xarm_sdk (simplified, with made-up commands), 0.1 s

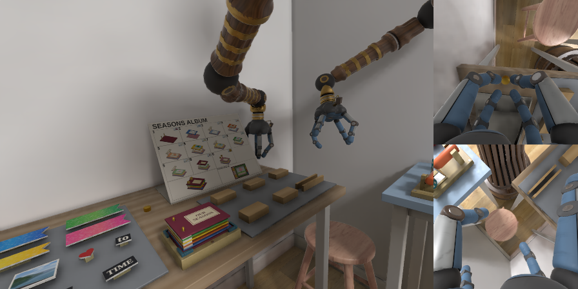R 533 -261 929, -37 18 -91, 89 34 -30, 105, tips 0 -63 179, 144 0 160, 0 62 179, -146 0 158. L 771 -25 860, -2 6 -100, -40 -92 -4, 34, tips 0 27 179, 27 0 179, 0 -27 179, -26 0 179. Base. Camera -126 466 1125, 94 -29 -19, -31 -95 -8
right.set_servo_cartesian([532.9, -261.5, 928.6, -162.0, -16.8, 105.5])
right.set_gripper_position(458)
right.move_thumb(0.0, -62.7, 178.8)
right.move_index(143.6, 0.0, 159.7)
right.move_middle(0.0, 62.1, 178.6)
right.move_ring(-145.8, 0.0, 157.6)
left.set_servo_cartesian([771.0, -25.0, 859.7, -177.4, 2.4, -23.3])
left.set_gripper_position(147)
left.move_thumb(0.0, 26.7, 178.8)
left.move_index(26.6, 0.1, 178.9)
left.move_middle(0.0, -26.7, 179.0)
left.move_ring(-26.4, 0.2, 179.0)
base.move(0.0, 0.0, 0.0)

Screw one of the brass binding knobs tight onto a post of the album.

right.set_servo_cartesian([533.0, -261.4, 928.6, -162.0, -16.8, 105.5])
right.set_gripper_position(460)
right.move_thumb(0.0, -62.9, 178.8)
right.move_index(146.4, 0.0, 157.1)
right.move_middle(0.0, 62.2, 178.6)
right.move_ring(-145.4, 0.0, 158.2)
left.set_servo_cartesian([770.2, -23.2, 855.6, -177.4, 2.4, -23.3])
left.set_gripper_position(146)
left.move_thumb(0.0, 26.8, 178.8)
left.move_index(26.7, 0.1, 178.9)
left.move_middle(0.0, -26.9, 179.0)
left.move_ring(-26.5, 0.3, 179.0)
